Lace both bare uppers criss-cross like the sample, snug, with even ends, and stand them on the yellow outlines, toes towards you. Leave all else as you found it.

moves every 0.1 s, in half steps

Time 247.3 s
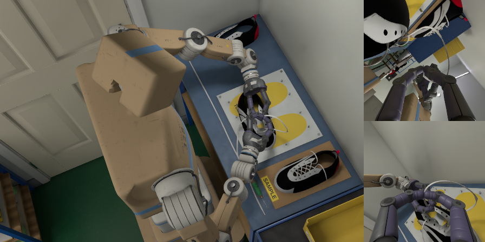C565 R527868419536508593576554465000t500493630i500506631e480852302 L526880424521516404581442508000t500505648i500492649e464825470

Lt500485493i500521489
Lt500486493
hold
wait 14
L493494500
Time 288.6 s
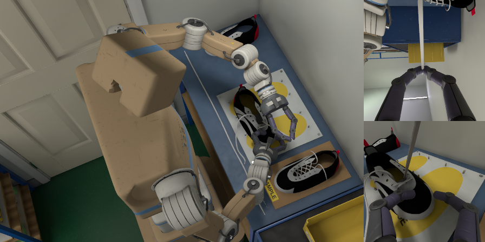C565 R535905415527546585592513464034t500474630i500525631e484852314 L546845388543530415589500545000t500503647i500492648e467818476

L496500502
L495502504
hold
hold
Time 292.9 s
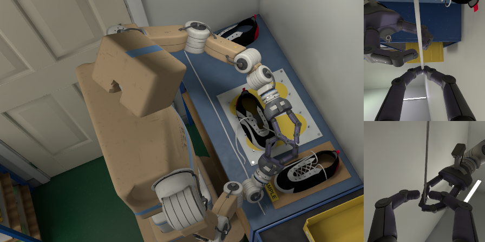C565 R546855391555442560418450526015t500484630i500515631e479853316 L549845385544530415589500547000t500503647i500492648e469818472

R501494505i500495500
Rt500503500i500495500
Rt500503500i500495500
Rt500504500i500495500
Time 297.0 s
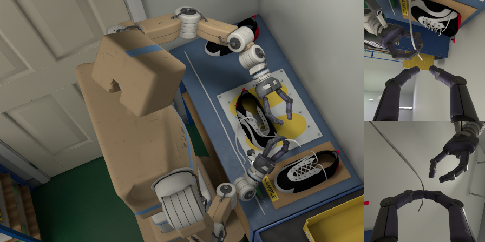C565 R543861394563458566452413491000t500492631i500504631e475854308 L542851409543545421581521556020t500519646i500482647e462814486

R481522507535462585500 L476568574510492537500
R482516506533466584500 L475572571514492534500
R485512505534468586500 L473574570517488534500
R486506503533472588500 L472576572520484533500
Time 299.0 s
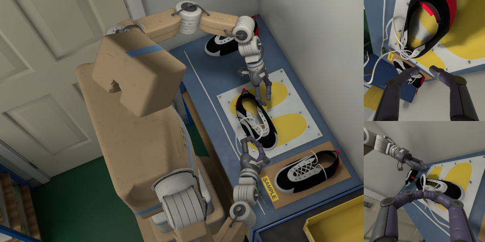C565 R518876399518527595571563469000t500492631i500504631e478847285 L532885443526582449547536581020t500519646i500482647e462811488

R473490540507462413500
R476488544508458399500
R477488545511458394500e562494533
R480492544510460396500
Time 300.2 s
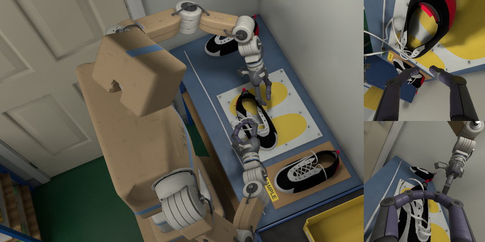C565 R509879419487513598578440518000t500492631i500504631e497846302 L531885443526582449547536581020t500519646i500482647e462811488

hold
R498498499
hold
hold
R499512506511510493500
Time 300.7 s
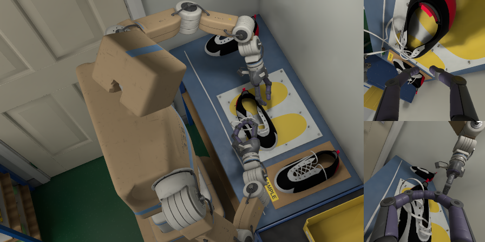C565 R509880419487513598578440518000t500492631i500504631e497846302 L531886443526582449547536581020t500519646i500482647e462811488

R500526512521518489500
R498526511519518488500
R499516506512514491500
hold
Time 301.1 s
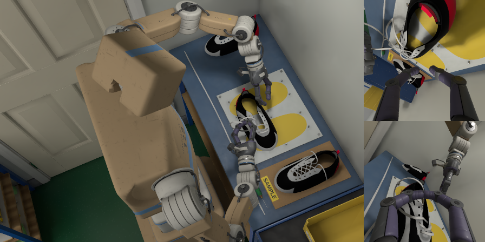C565 R509885421499501600574433502000t500492631i500504631e491850306 L531885443526582449547536581020t500519646i500482647e462811488

R498500499
hold
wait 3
R499500502
R501504503
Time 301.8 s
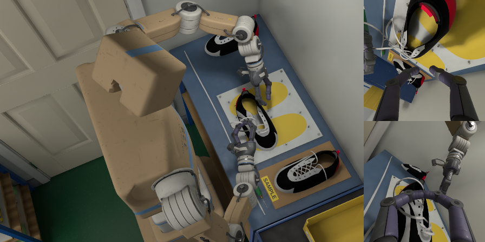C565 R509885421499501600574433501000t500492631i500504631e490850307 L531885443526582449547536581020t500519646i500482647e462811488

R501506503
R503508499
R505508496
R507506493
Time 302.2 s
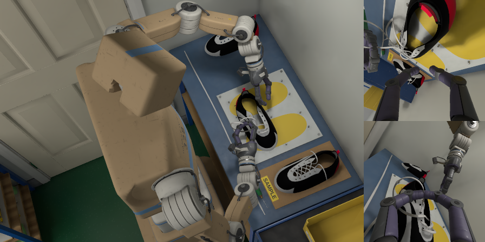C565 R510887421499501600574433501000t500492631i500504631e490850309 L531886443526582449547536581020t500519646i500482647e462811488

R507504488
R508502484
hold
hold
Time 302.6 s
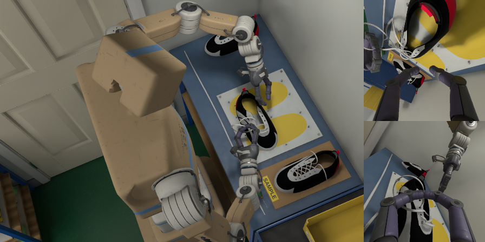C565 R512888419499501600574433501000t500492631i500504631e491850308 L531886443526582449547536581020t500519646i500482647e462811488

R498496499
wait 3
R504504493
R509512489
R511514493
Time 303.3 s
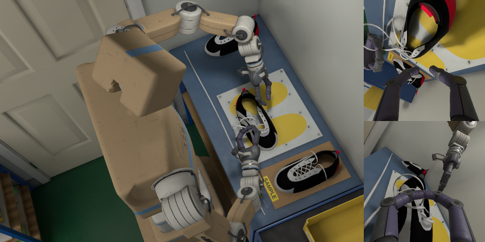C565 R513890418499501600574433501000t500492631i500504631e492850308 L531885443526582449547536581020t500519646i500482647e462811488

R509514501
R505510510501500498500
R502506515500500496500
R502508515501500494500
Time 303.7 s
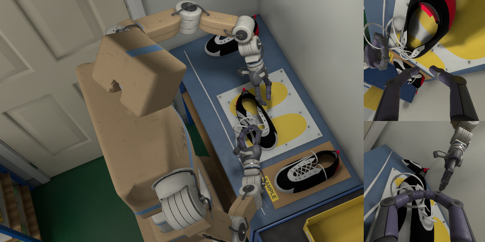C565 R514892420499501600573432501000t500492631i500504631e493849312 L532886443526582449547536581020t500519646i500482647e462811488

R504510512502500492500
R506512509502500492500
R504514505501500494500
R505518499501500494500
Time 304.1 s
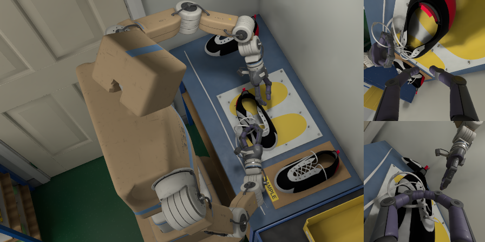C565 R516896422499499600570428500000t500492631i500504631e494849319 L532886443526582449547536581020t500519646i500482647e462811488

R503520495500500496500
R503514495
R499506497499500497500
hold
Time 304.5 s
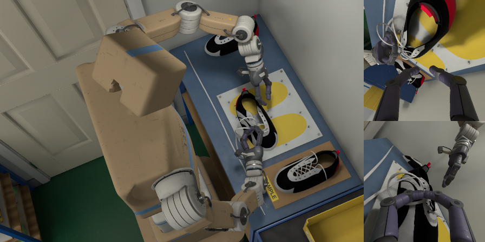C565 R517899421499499600568427500000t500492631i500504631e494848324 L531886443526582449547536581020t500519646i500482647e462811488

hold
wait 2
L489494491513522487500
L481492481527548472500
L475490475538568457500
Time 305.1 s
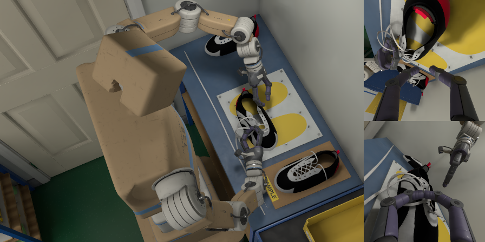C565 R517899421499499600568427500000t500492631i500504631e494848324 L530885442526584452562524575020t500519646i500482647e461810490

L472492473543578453500
L472492473543580456500
L472492473543578461500
L472494473544576463500
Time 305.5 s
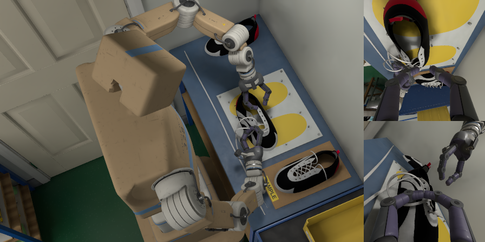C565 R516899421499499600568427500000t500492631i500504631e494848324 L524884437530588462593482531020t500519646i500482647e461807493

L472496476542576465500
L473498474543578468500
L472502473547582470500
L471502471551588470500e532472478
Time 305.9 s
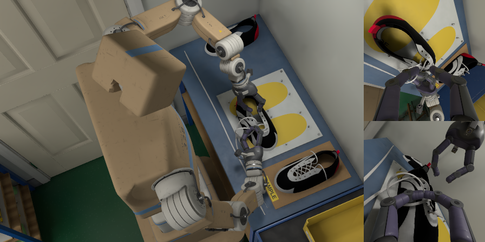C565 R516899421499499600568427500000t500492631i500504631e494848324 L519884432533590473586459469020t500519646i500482647e463803492

L468504471553590474500
L474502477544574478500
L482502484530550486500
L489500491516526493500
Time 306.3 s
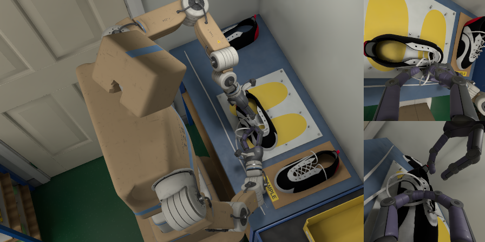C565 R517899421499499600568427500000t500492631i500504631e494848323 L514885428537591482549465420020t500519646i500482647e469799487

hold
hold
hold
L509502520496508514500
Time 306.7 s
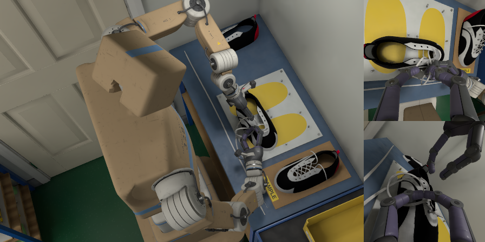C565 R517899421499499600568427500000t500492631i500504631e494848323 L514886428537592483546467418020t500519646i500482647e469798486

L522506541492516525500
L528516550487518529500
L525524548483516527500
L513516529487510518500
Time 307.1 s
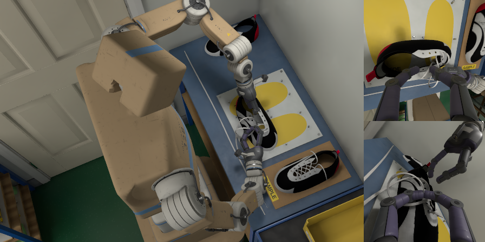C565 R517899421499499600568427500000t500492631i500504631e494848323 L519890437516595473542469415020t500519646i500482647e470797486

L504504509
hold
hold
hold
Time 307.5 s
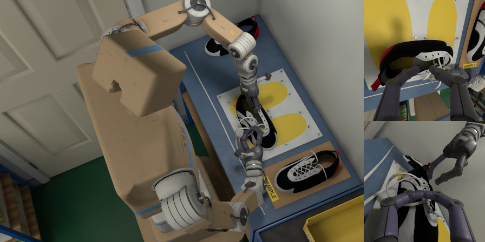C565 R516899421499499600568427500000t500492631i500504631e494848323 L519890438513595470542468415020t500519646i500482647e470797485

hold
L498510499499502497500
L497524498497504493500
L497532498495504492500
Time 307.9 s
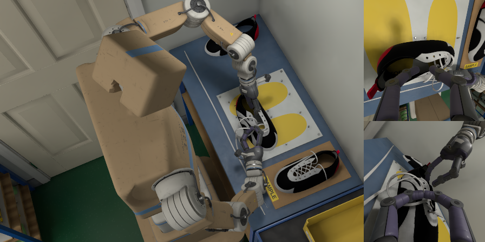C565 R517899421499499600568427500000t500492631i500504631e494848323 L519894438515594469539465415020t500519646i500482647e469799485

L499534495492504490500
L501530491490502489500
L502524489486502489500
L506514487483502490500
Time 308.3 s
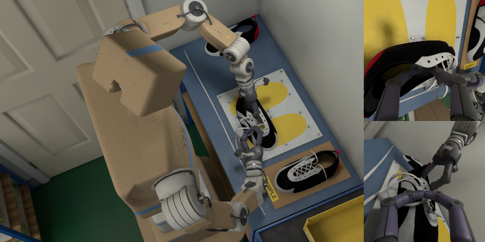C565 R516899421499499600568427500000t500492631i500504631e494848323 L520900436520590460535456417020t500519646i500482647e466805487

L508508484480502490500
L507504481479502492500
L507502481481500493500
L509500482487500494500
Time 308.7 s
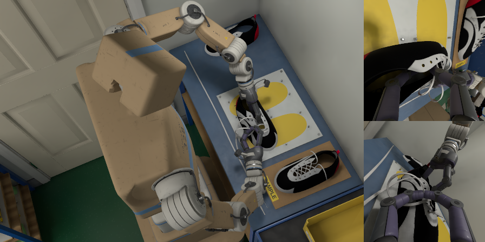C565 R516899421499499600568427500000t500492631i500504631e494848323 L522901432524582449532443424020t500519646i500482647e464810487

L507502481490500496500
L506502483
L503502483
L502502485
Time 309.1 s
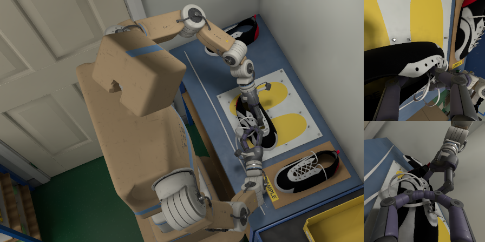C565 R517899421499499600568427500000t500492631i500504631e494848323 L524902429524581446531441426020t500519646i500482647e464812485

L501502491499500502500
L499500497498500508500
L497498501496500510500
L497496501498500508500
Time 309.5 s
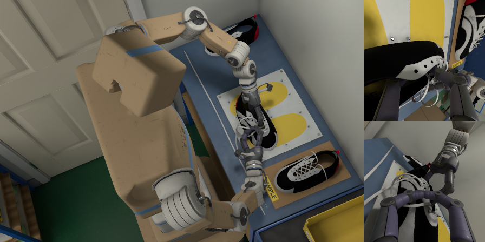C565 R517899421499499600568427500000t500492631i500504631e494848323 L524903428521581444534441427020t500519646i500482647e466812483

hold
L498498499
Lt500495500i500505500
hold
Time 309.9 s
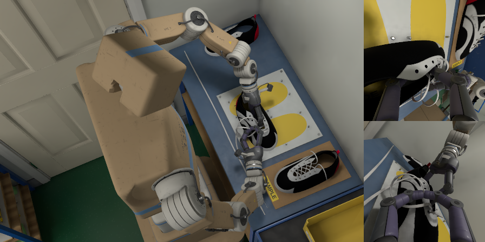C565 R516899421499499600568427500000t500492631i500504631e494848323 L524903428520581444535441427016t500516646i500484647e466812482

Lt500495500i500505500
Lt500495500i500505500
Lt500495500i500505500
Lt500495500i500505500
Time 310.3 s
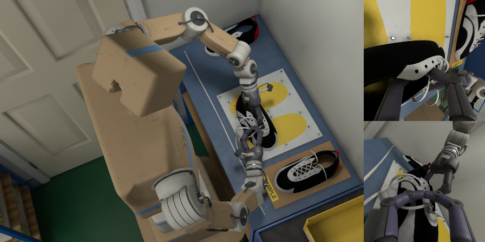C565 R516899421499499600568427500000t500492631i500504631e494848323 L524903428520581444535441427004t500510646i500490647e466812482

Lt500495500i500505500
Lt500495500i500505500
Lt500495500i500506500
Lt500494499i500507499
Lt500493499i500508499
Lt500494498i500508497
Lt500490495i500514493
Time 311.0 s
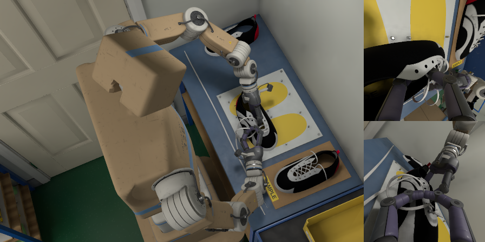C565 R517899421499499600568427500000t500492631i500504631e494848323 L524903428520581444535441427000t500506647i500494648e466812482

Lt500485493i500520490
Li500520490
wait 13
Rt500505497i500492495
Rt500499498i500501497
Rt500492500i500510499
Rt500491500i500513500
Rt500491500i500512500
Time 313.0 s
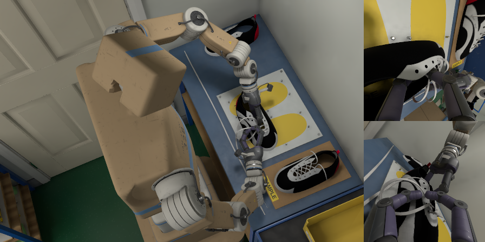C565 R516899421499499600568427500009t500486630i500511630e494848323 L524903428520581445535441427000t500505647i500494648e466812482

Rt500496500i500507500
Rt500499500i500502500
hold
R500496496
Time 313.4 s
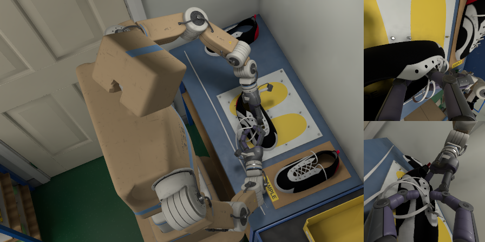C565 R516899421499499600568427500019t500482630i500517631e494848323 L524903428520581445535441427000t500505647i500494648e466812482

R501496491
R500494484
R501494475
R500494465497506512500
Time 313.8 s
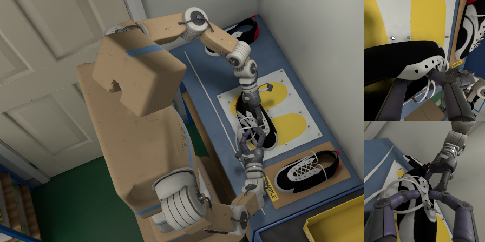C565 R517898418499499600568427500018t500482630i500517631e494849320 L524903428520581444535441427000t500505647i500494648e466812482

R502492454491518530500
R501492449485526547500
R501490449484532556500e441508412
R501490461488528547500e452502440
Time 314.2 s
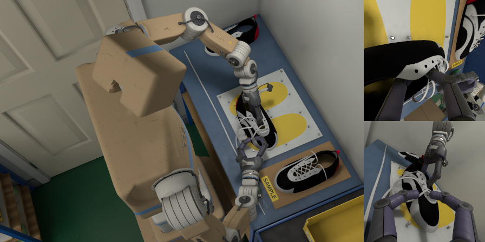C565 R518898409514510598586450493018t500482630i500517631e485851302 L524903428520581444535441427000t500505647i500494648e466812482

R500492481494514525500
hold
R499498502500500500500
hold
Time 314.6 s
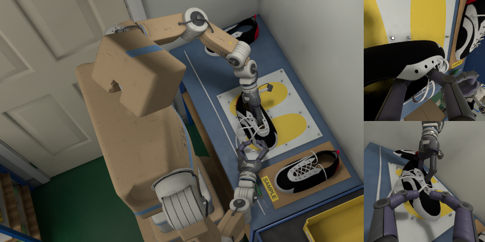C565 R518897406519515597591459488018t500482630i500517631e482851299 L524903428520581444535441427000t500505647i500494648e466812482

hold
hold
R498498499
hold
R508498502497508512500t500492500i500508500
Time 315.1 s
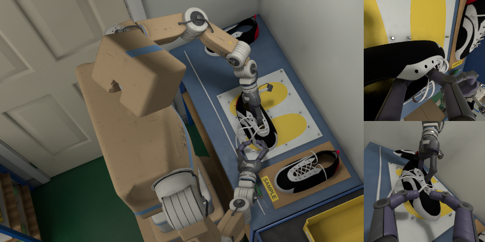C565 R518897406519515597591460488018t500482630i500517631e482851299 L524903428520581445535441427000t500505647i500494648e466812482

R525500508490520536500
R543502514482532557500
R557504518477540573500
R556506520479540569500
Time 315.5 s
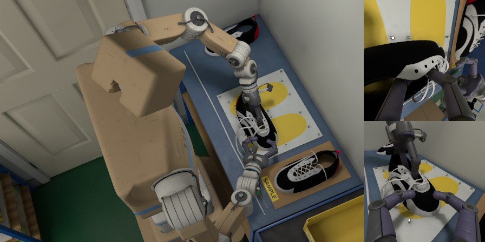C565 R527899409529533590596491472034t500474630i500524631e479852302 L524903428520581445535441427000t500505647i500494648e466812482

R546508521484528549500
R527512521492516525500
R511512521496506510500
R501510517
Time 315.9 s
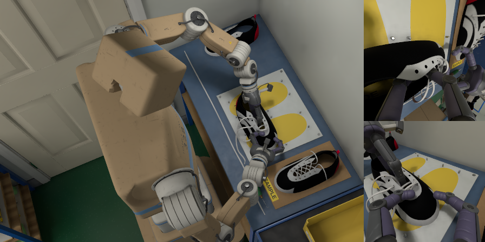C565 R534902413532546583590512459034t500474630i500525631e481853310 L524903428520581444535441427000t500505647i500494648e466812482

hold
hold
hold
hold
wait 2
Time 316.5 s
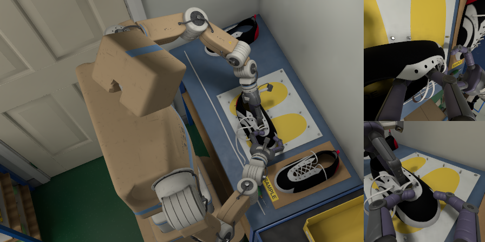C565 R534903414532546583591512459034t500474630i500525631e481853311 L524903428520581444535441427000t500505647i500494648e466812482

R498500499
R498502499
hold
R498500499
R498500499
hold
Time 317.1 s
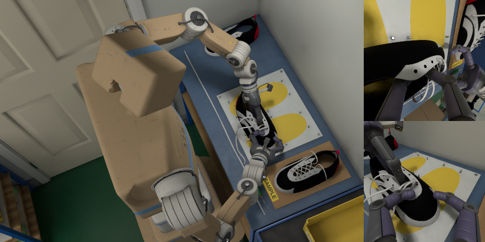C565 R534903414531546583591512459034t500474630i500525631e481853311 L524903428520581444535441427000t500505647i500494648e466812482

hold
R498500499
L498494499501500498500
L496488500505500496500
L495480504506500494500
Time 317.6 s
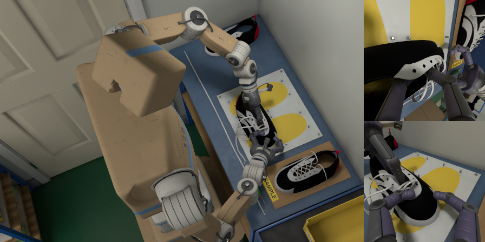C565 R534903414531546583591512459034t500474630i500525631e481853311 L524902428521581446534442426000t500505647i500494648e466812483

L493476507502498497500
L494474510497498498500
L493472512493498500500
L494468506496500500500
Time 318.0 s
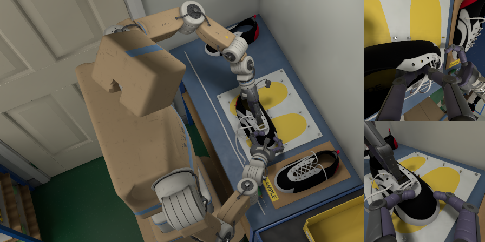C565 R534903414531546583591512459034t500474630i500525631e481853311 L523897430523580445534440427000t500505647i500494648e464809487

R498500499 L497464498504502498500
L500462488507506493500
L503460483506510490500
R498498499 L508462479499514486500
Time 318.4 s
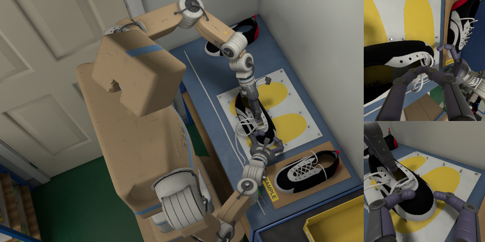C565 R534904414531546583591511459034t500474630i500525631e481853311 L523890429524581446529441424000t500505647i500494648e464805490

R498500499 L514466473491518480500
L516468470482520475500
L518470467475520468500
R498498499 L519468465468522460500
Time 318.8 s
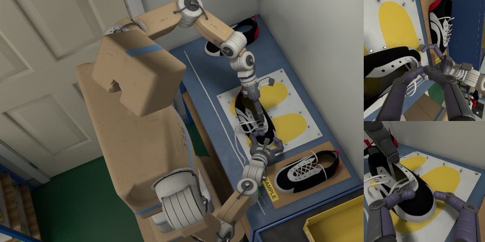C565 R534904414532546583591511459034t500474630i500525631e481853312 L527884423529570435508430429000t500505647i500494648e462806491

R498500499 L520468460465522453500
L521468459466520449500
R498500499 L523466455471520445500
L525458452481516451500
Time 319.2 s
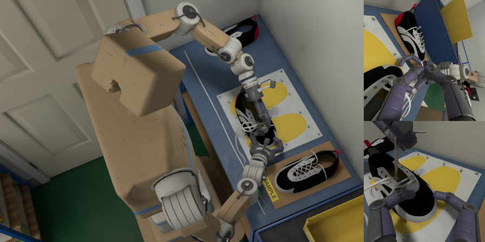C565 R534904414532546583591512459034t500475630i500525631e481853312 L531877414537541416471419448000t500505647i500494648e459815488

L523450446489510468500
L521446450494504482500
L517452461
L509468477499500497500
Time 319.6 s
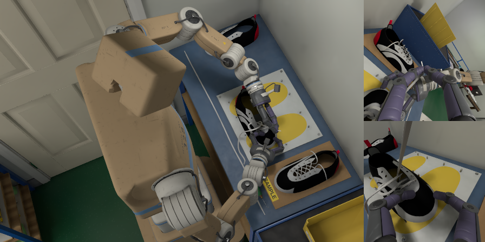C565 R534904414531546583591512459034t500475630i500525631e481853312 L536868405538530413456423454000t500505647i500494648e462815485

L503484488
hold
R498502499
hold
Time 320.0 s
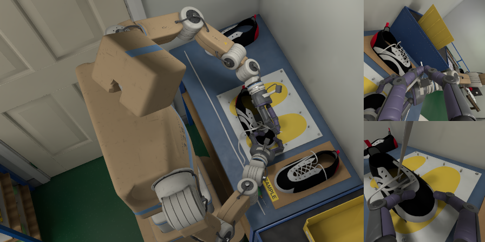C565 R534904414531546583591512459034t500475630i500525631e481853312 L537865403538530413456423454000t500505647i500494648e463815485

R497500498
hold
R498500499
hold
L499486495
L504464490
